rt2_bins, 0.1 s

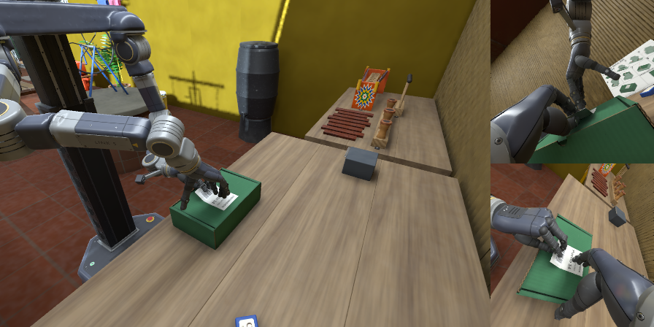R 602 -45 898, -4 -15 -99, 22 96 -16, 96, tips 15 -12 123, 21 103 125, 4 106 126, -12 107 121, -28 104 102. L 559 18 875, 87 -1 -49, -49 -8 -87, 0, tips 16 -40 124, 24 -51 126, 7 -53 124, -10 -43 56, -22 -42 51. Base. Camera 962 -415 1334, -43 73 -53, 85 52 1

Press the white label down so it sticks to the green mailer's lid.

0 128 129 121 128 128 128 0 128 128 128 128 128 128 128 128 128 128 128 128 128 128 128 128 128 128 128 128 128 255 128 128 128 128 128 128 128 128 128 128 128 128 128 128 128 128 128 128
